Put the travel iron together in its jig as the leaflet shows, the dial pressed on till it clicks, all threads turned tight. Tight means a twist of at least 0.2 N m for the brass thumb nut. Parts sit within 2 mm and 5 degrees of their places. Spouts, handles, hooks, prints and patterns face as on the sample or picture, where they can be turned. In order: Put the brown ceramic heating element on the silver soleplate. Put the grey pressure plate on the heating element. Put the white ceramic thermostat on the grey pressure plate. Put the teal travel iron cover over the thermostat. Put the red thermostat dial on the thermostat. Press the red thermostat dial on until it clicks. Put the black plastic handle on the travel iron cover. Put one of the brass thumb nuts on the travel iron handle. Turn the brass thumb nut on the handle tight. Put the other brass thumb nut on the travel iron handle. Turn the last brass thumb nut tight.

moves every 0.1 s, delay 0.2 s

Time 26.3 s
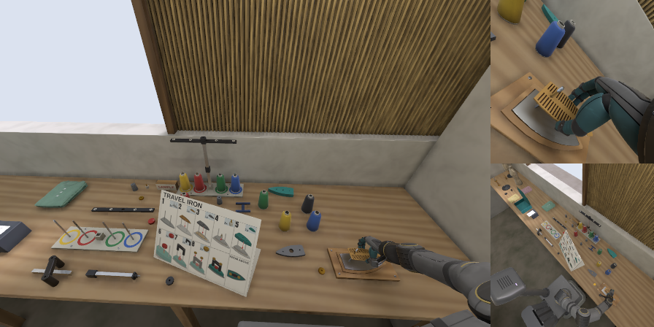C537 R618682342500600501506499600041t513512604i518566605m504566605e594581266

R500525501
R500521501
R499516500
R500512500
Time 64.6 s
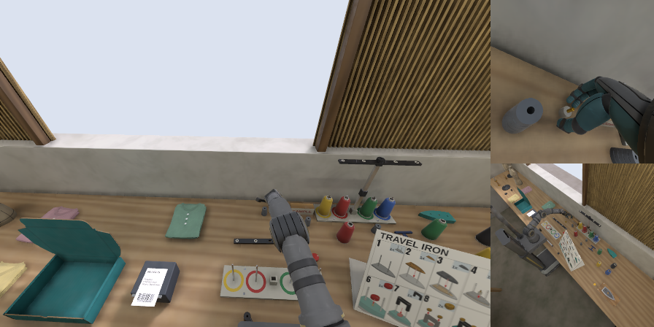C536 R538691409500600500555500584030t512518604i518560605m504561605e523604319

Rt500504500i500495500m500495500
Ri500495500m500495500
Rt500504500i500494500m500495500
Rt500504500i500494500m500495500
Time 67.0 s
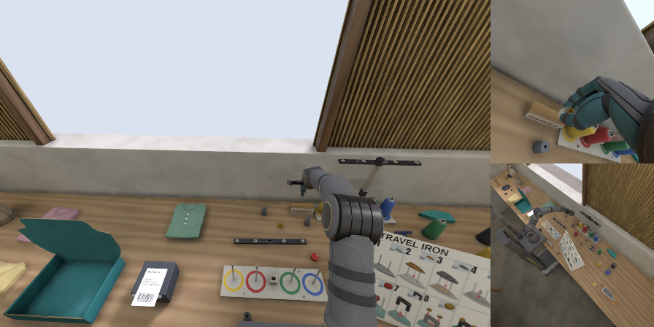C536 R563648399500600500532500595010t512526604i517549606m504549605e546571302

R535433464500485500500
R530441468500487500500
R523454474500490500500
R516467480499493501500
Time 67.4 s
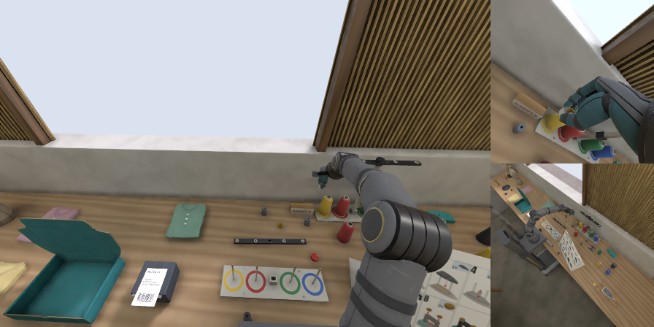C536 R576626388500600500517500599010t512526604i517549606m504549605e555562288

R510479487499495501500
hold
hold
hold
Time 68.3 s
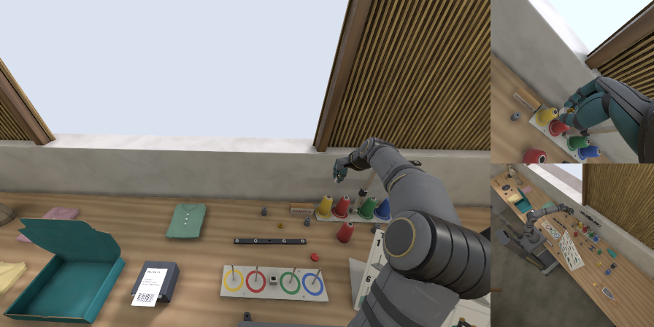C536 R582612380500600500506500600010t512526604i517549606m504549605e557558281

B469500500
B454500500
B444500501
B440500501
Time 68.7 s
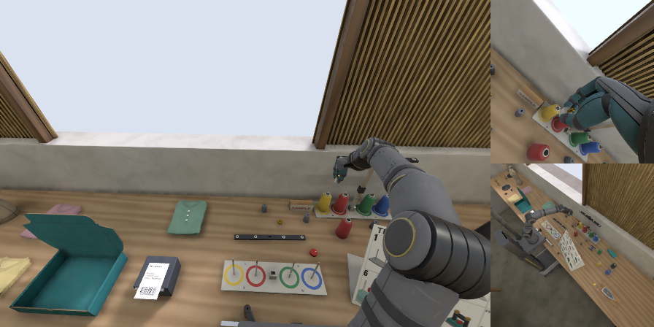C537 R588618377500600499505501600010t512526604i517549606m504549605e564564279

B443500500
B452500500
B466500500
B483500500
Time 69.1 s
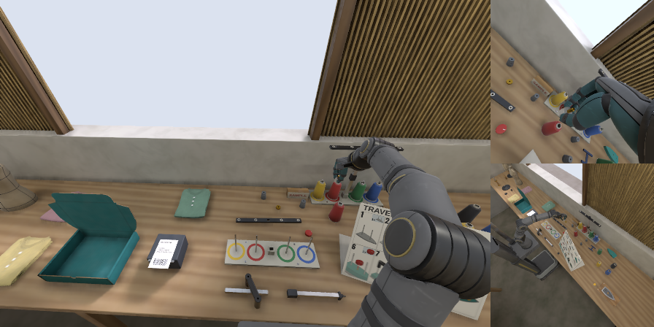C536 R585613379500600500506500600010t512526604i517549606m504549605e561560283

B496498500
B500494500
Rt501515495 B499488500
B497482500
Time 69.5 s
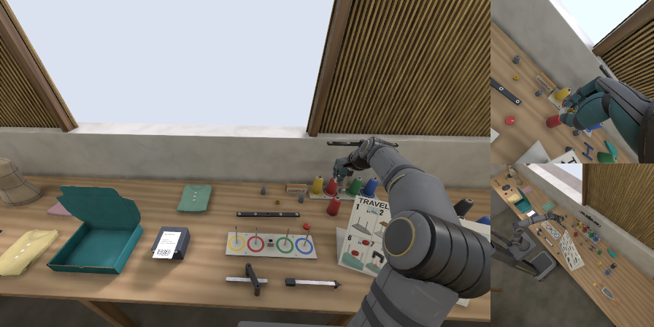C536 R589612384500600500505500600010t512526604i517549606m504549605e565559284

B496476500
B495471500
B494466500
B494461500
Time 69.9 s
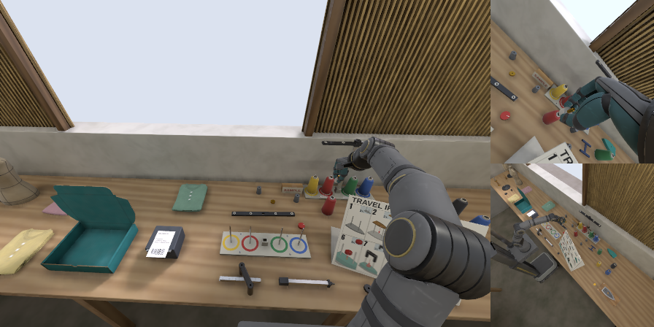C536 R589613381500600500505500600010t512526604i517549606m504549605e563560282

B493456500
B492452500
B491447500
B490443500
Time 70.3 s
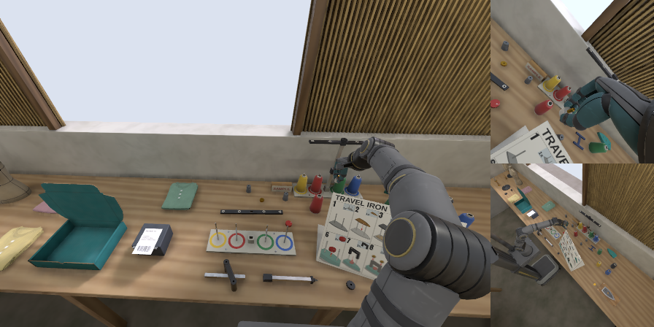C536 R592617384500600500505500600010t512526604i517549606m504549605e566563284

B490439500
B489435500
B489432500
B488429500
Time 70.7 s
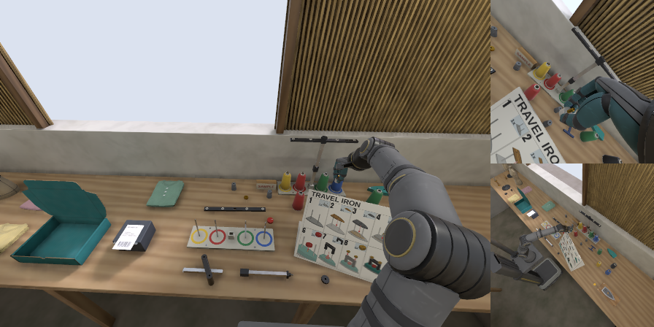C536 R587616384500600500507500600010t512526604i517549606m504549605e559563286

B488427500
B487425500
B487423500
B487422500
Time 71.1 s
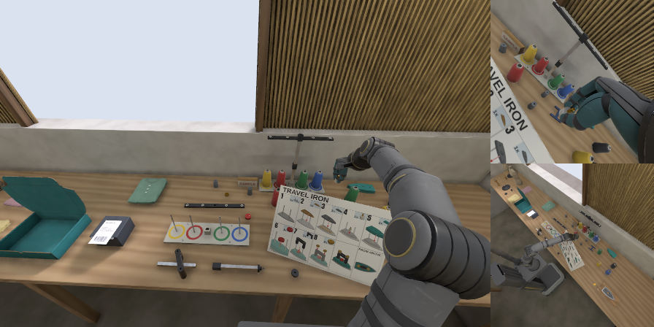C537 R592617378500600500506500600010t512526604i517549606m504549605e563564280

B487421499
B487421499
B487420500
R500501500 B487421500
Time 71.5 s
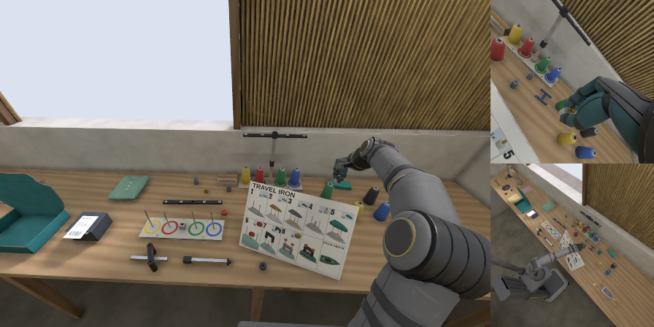C537 R594612383500600500506500600010t512526604i517549606m504549605e565558285

B486421500
B487423500
B487424500
B488426500
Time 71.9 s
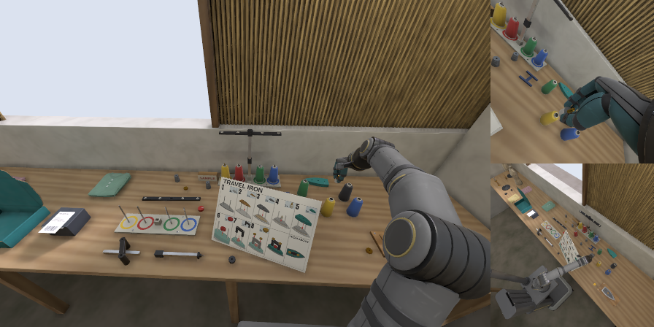C536 R588617383500600500505500600010t512526604i517549606m504549605e561564284

B488428500
B489431500
B489434500
B489438500
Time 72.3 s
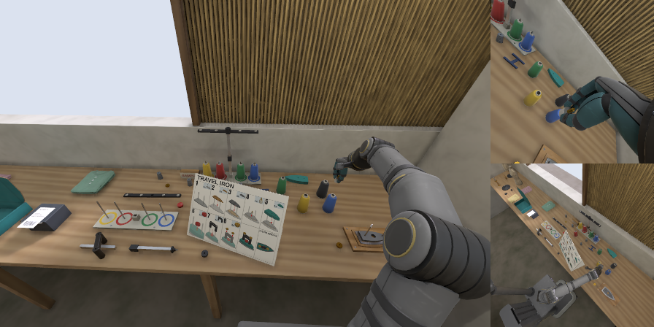C537 R592612382500600500505500600010t512526604i517549606m504549605e564558283

B490442500
B491445500
B492449500
B492454500
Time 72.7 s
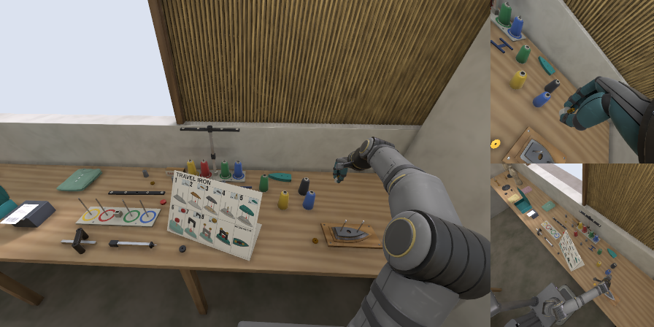C537 R589614381500600500506500600010t512526604i517549606m504549605e561561282

B493459500
B494464500
B495470500
B496475499
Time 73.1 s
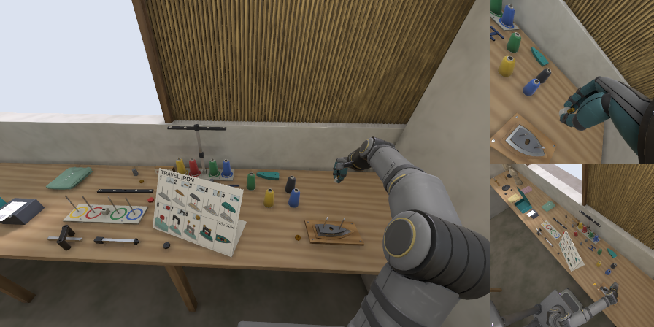C536 R589613383500600500505500600010t512526604i517549606m504549605e563560283

B497480500
B497485500
B498492500
hold
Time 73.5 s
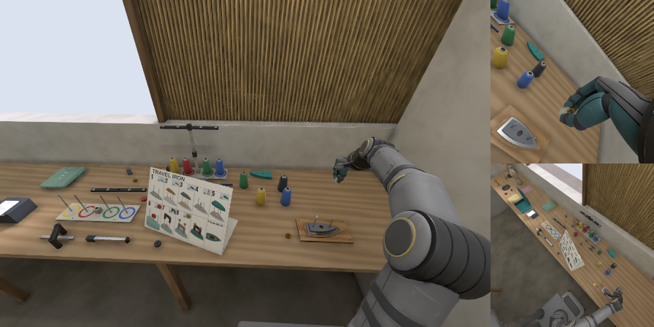C536 R586614383500600500506500600010t512526604i517549606m504549605e560561283

hold
hold
Rm500496499
hold
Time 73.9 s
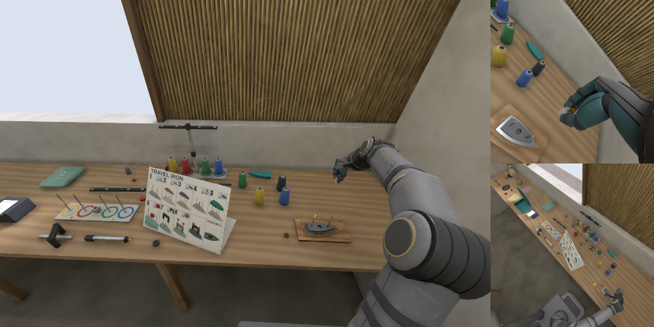C536 R593615383500600500506500600010t512526604i517549606m504549605e568562283

hold
R500512500
R500524500
R501541500500500501500
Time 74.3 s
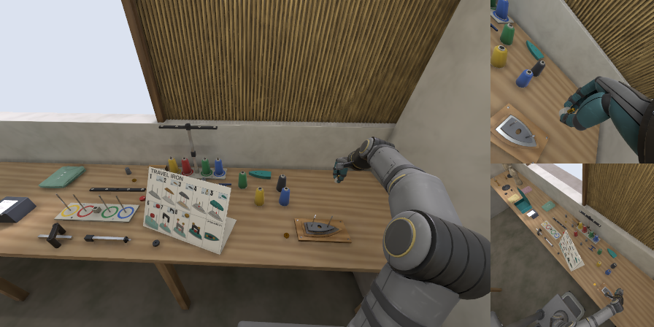C536 R593615383500600500506500600010t512526604i517549606m503550606e568562283

R501553500
R501566500501500501500
R500574499501500501500
R500579499501500502500
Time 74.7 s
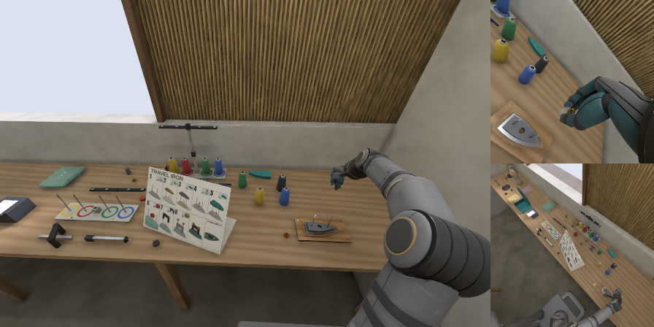C536 R593627383499600500506500600010t512526604i517549606m503550606e570563284

R500581499
R501582499
R501581499501500501500
R500572499
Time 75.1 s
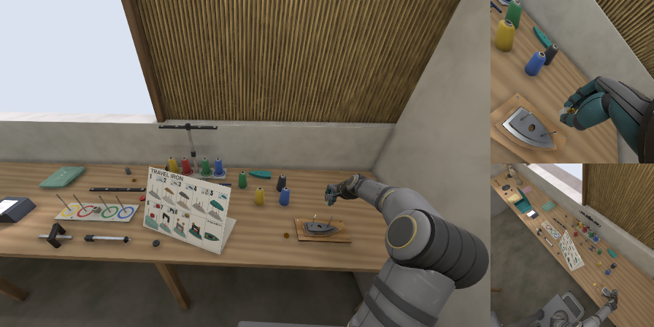C536 R593650383497600501506500600010t512527604i517549606m503550606e575568288

R500561500501500501500
R500546500
R500533500500500501500
R500520500
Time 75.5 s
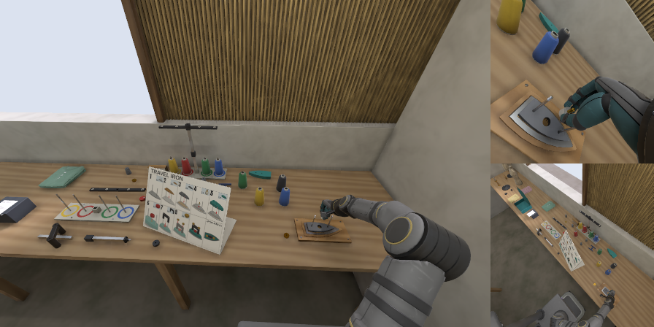C536 R593672382496600501506499600010t512527604i517549606m503550606e582577294

hold
hold
hold
hold
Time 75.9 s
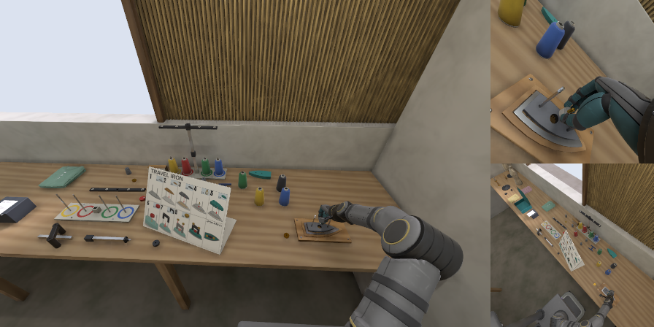C536 R593678382496600501506499600010t512527604i517549606m503550606e585582296

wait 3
R499501500
hold
hold
R500501500
hold
hold
R500502500
R500505500
R500507500501500499500
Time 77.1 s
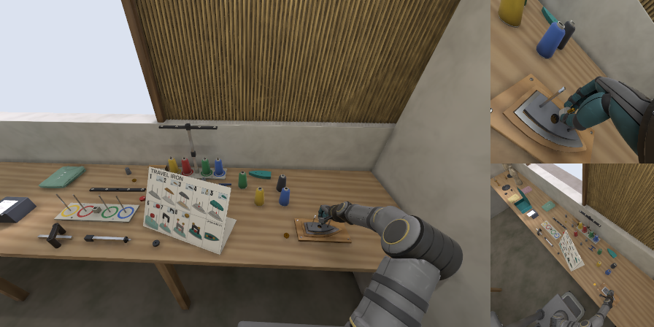C536 R593678382496600501506499600010t512527604i517549606m503550606e585582296

R500509500
R500509500501500498500
R501509500
R500509500
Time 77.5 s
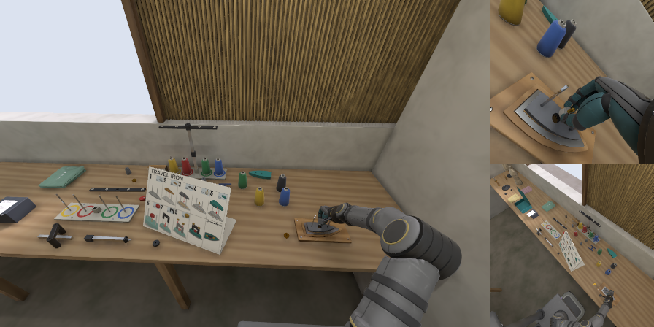C536 R593680382496600502506498600010t512527604i517549606m503550606e585583297

R500509500500500499500
R500509500501500498500
R500509499
R500509499
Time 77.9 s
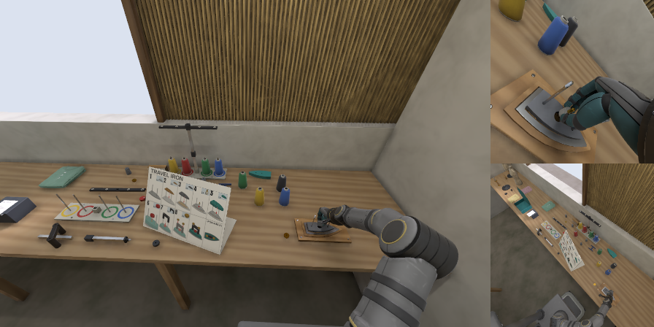C536 R593682382498600502506498600010t512527604i517549606m503550606e585584298

R501508500
R501508500
R501506500
R500506500
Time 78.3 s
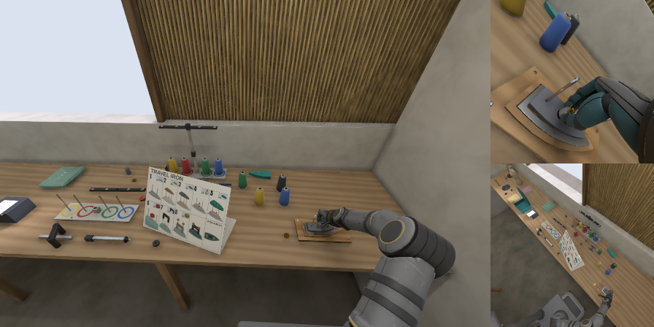C536 R593685382499600503506497600010t512527604i517549606m503550606e586585298

R500507500t502515495m500495497
R500507500
hold
hold
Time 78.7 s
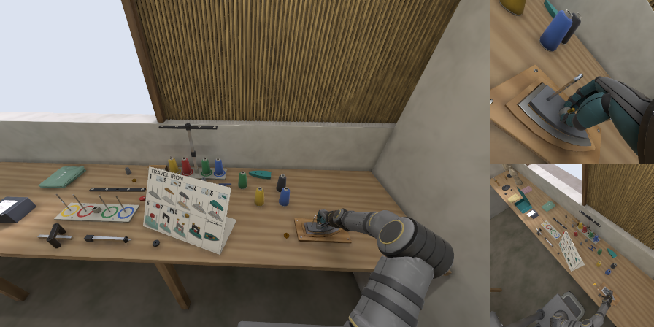C536 R594686382499600503506497600010t512526604i517549606m503549605e586586299

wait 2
Rt501508498i500494498m500498499
Rt500499500i500499500m500499500
Ri500501500m500501500
Rt500498500i500502500m500502500
Rt500498500i500502500m500503500
Rt500497500i500503500m500503500
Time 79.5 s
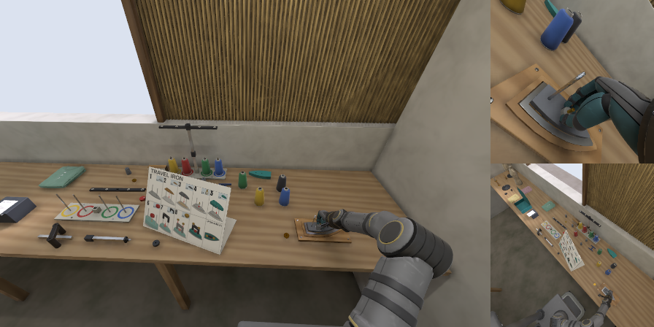C536 R594687382499600503506497600013t512525604i517550606m502550605e587587299

Rt501491500i500510499m500509500
Rt501484500i500515499m501514500
R500501500t501477499i500518500m501518500
R500499500t501475498i500518500m501518500
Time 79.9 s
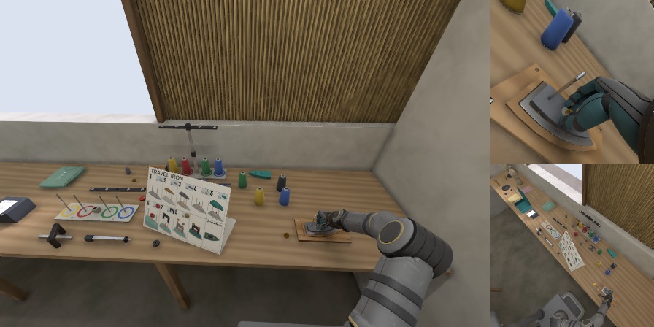C536 R594687382499600503506497600020t512522604i517554606m502554605e586587299

R500491500t500484499i500516500m500517500
R500480500t500494500m500511500
R500466500t500501501
R500456500t500502501
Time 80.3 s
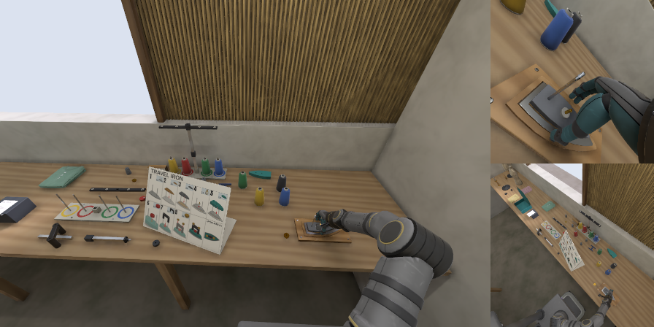C536 R594686382499600503506497600067t513496603i517576606m503576605e586587299

R500452500
R500454500
R500462500
R500472500
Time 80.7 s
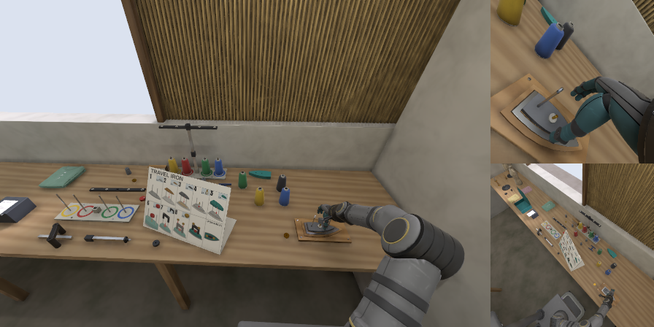C536 R594675382499600503506497600072t513497604i517581605m503581605e583579295

R500484500
hold
hold
hold
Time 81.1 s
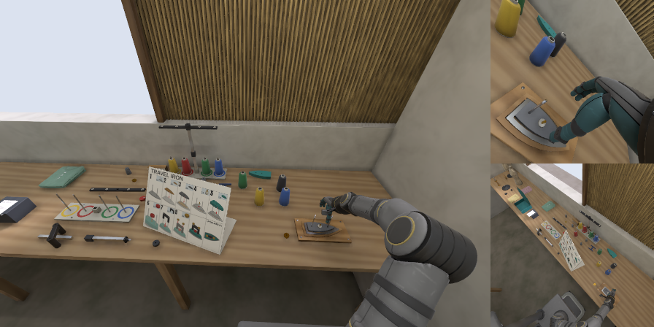C536 R594664382499600503506497600071t513497605i517581605m503581605e580574292

hold
R500501500
B506501500
B518501500
B532502500
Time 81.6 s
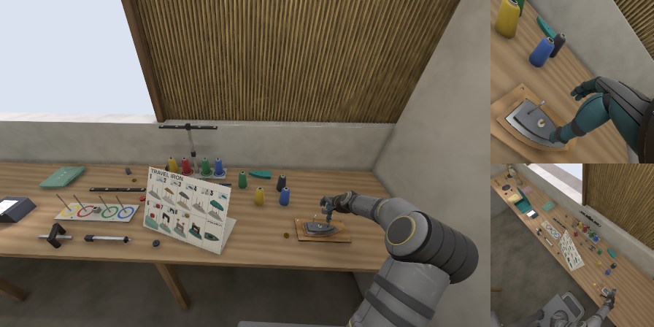C536 R594663382499600503506497600071t513497605i517581605m503581605e580574292

B544503500
B553504500
B561505500
B566505500
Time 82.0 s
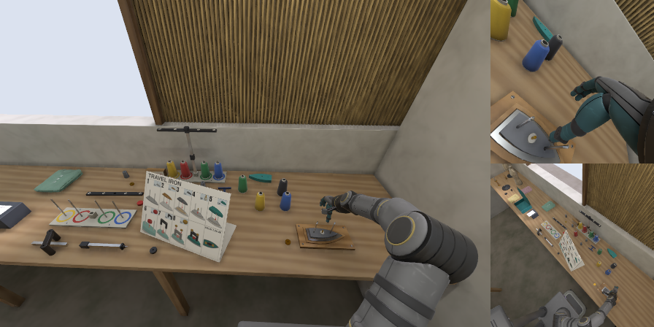C536 R587663384499600503505497600071t513497605i517581605m503581605e574573294

B569506500
B569505500
B566505500
B560504500
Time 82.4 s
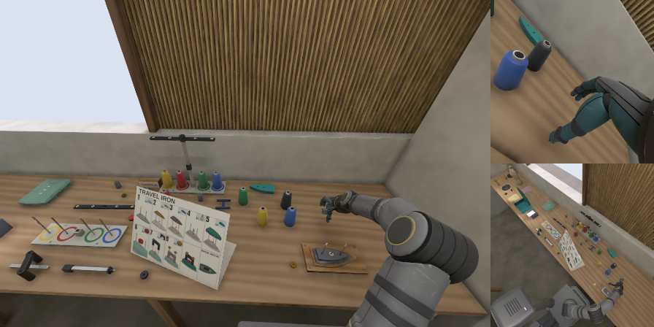C536 R586660386499600503505497600071t513497605i517581605m503581605e574571296

B551504500
B541503500
B529503500
B515502500
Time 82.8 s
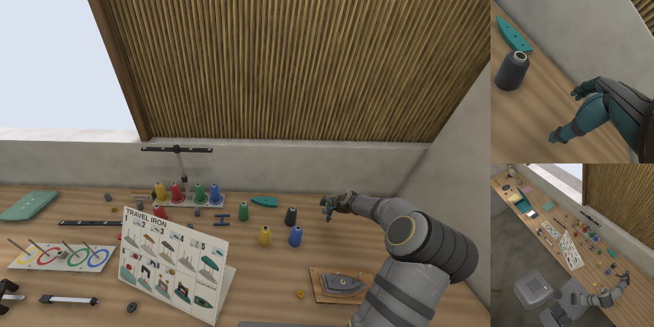C537 R589665382499600503506497600071t513497605i517581605m503581605e575574292

hold
hold
hold
hold
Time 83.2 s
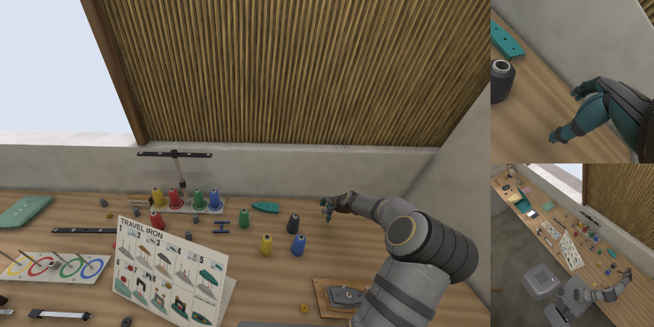C537 R590664382499600503504497600071t513497605i517581605m503581605e578573291

hold
hold
R499500501
R492496508
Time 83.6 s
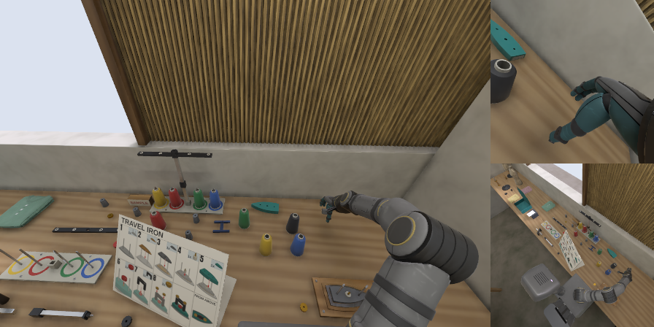C536 R588662384499600503504497600071t513497605i517581605m503581605e576572294

R482492518500501500500
R468490530499502500500
R455491540499504500500
R442494547499504499500
R431497550499505499500
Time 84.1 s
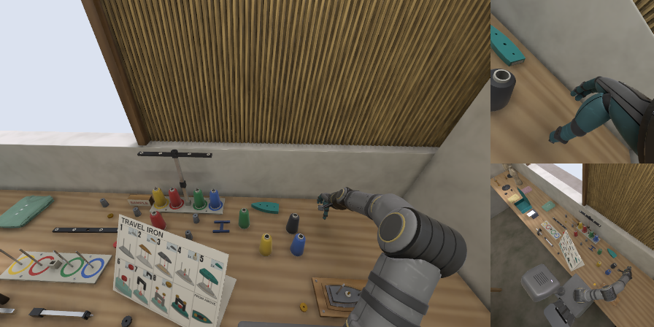C536 R584660388499600503505497600071t513497605i517581605m503581605e572572297

R423498548500505499500
R417500544500505499500
R414503539500504499500
R414510534499504499500
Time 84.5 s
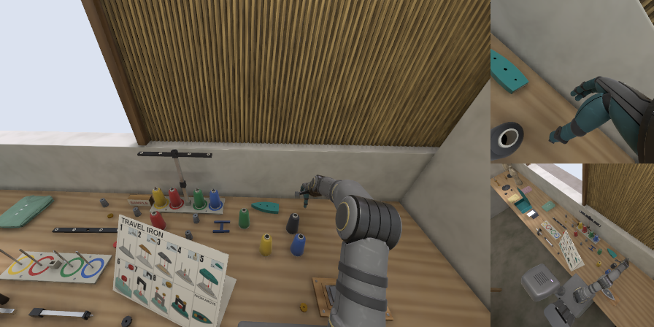C536 R565659402499600501510499599071t513497605i517581605m503581605e556575308

R425531526
R440551519500503500500
R459563511
R475562506
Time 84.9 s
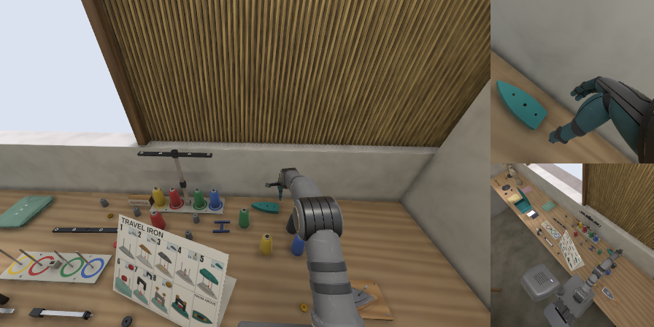C536 R540661413500600500514500599071t513497605i517581605m503581605e538584315

R487550502
R494537501
R499523500
hold
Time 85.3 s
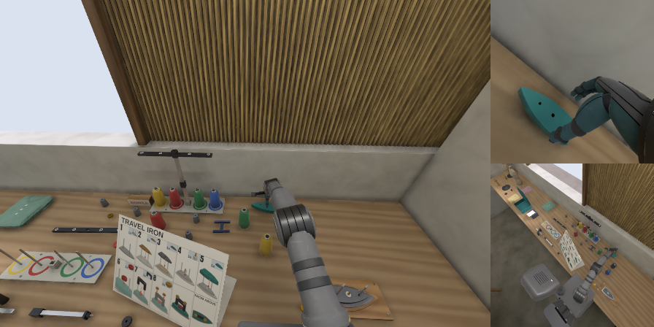C536 R529679416500600500516500599071t513497605i517581605m503581605e530597320

hold
hold
hold
hold
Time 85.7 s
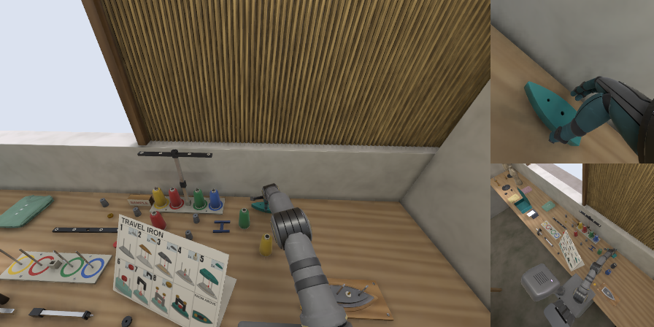C536 R529685416500600500516500599071t513497605i517581605m503581605e530601321

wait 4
R502502500
R503503501
R504505502
R504506503
R504507503
R504508503
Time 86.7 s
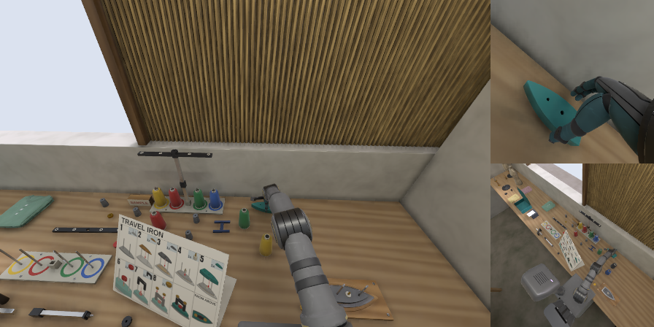C536 R529685417500600500516500599071t513497605i517581605m503581605e530602321

R503508503
R502509502499501500500
R501509501
R501509500
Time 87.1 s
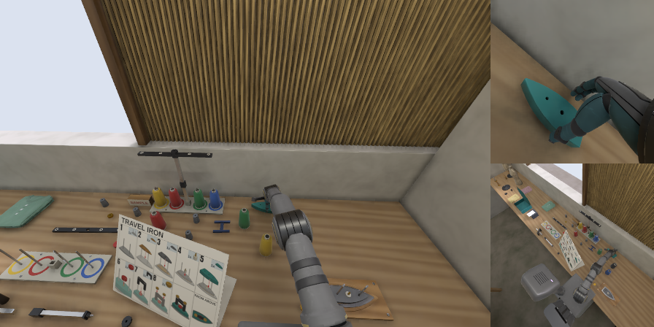C536 R530687418500600500516500599071t513497605i517581605m503581605e531604322

R501509500500500500500
R501508500
R501509500
R501509500
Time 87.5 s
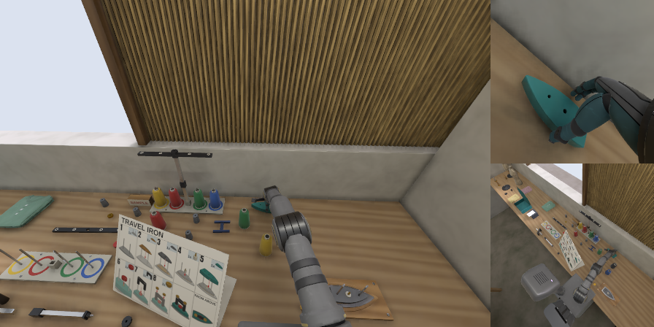C536 R530690418500600499517501599071t513497605i517581605m503581605e531607322

R501508500
hold
hold
hold
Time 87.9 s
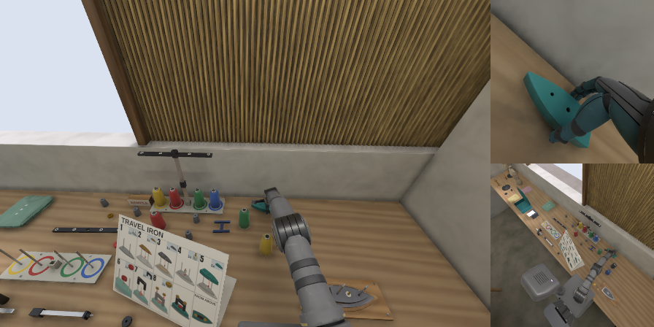C536 R531692418500600499517501599071t513497605i517581605m503581605e531609323

hold
Rt500505500i500495500m500495500
hold
Rm500495500
Rt500504500i500496500m500495500
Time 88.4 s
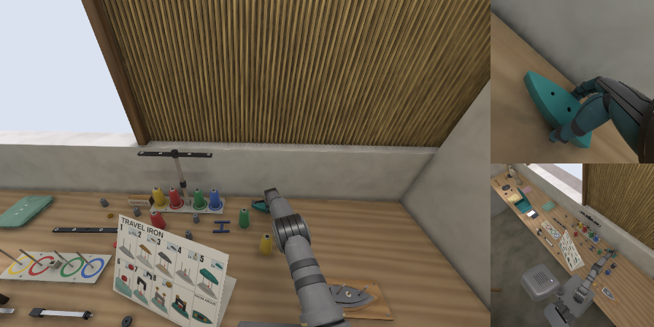C536 R531693418500600500517500599067t513499605i517579605m503579605e531609323

Rt500504500i500495500m500495500
Rt500504500m500495500
Rt500504500i500495500m500495500
Rt500499500i500495500m500501500
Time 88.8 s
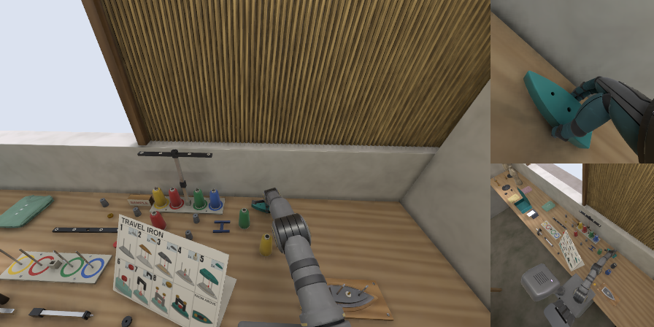C536 R531693418500600500517500599057t513504605i517573605m503574605e531609323

Rt500510500i500494500m500497500
Rt501523498i500488499m500493499
Rt502533494i500482497m500489498
R500501500
Rt502532494i500480497m500488498
hold
R501494499
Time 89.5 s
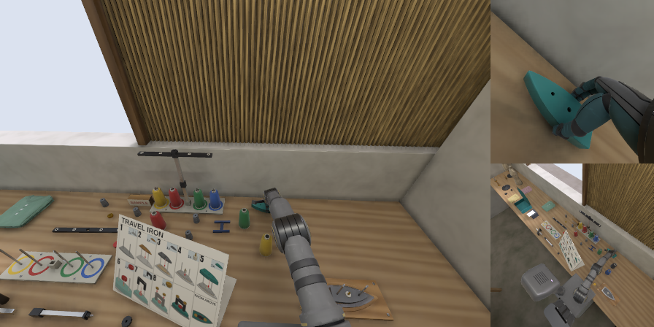C536 R531693418500600500517500599052t513507605i518571605m503572605e531609323

R502483499
R504466498500501500500
R508450496500504500500
R513435494500506500500
R519426490500509500500
